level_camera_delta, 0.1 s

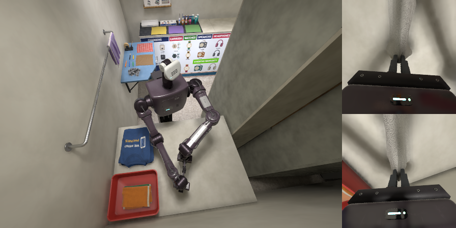R 64 1098 17, 7 99 -11, 98 -8 -18, 9. L 96 1097 198, 6 99 -11, -98 8 18, 9. Base. Camera 1212, -1 85 52, 100 2 0

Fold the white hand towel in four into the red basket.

R501473499499505493496 L508474498500504493497 B500500500
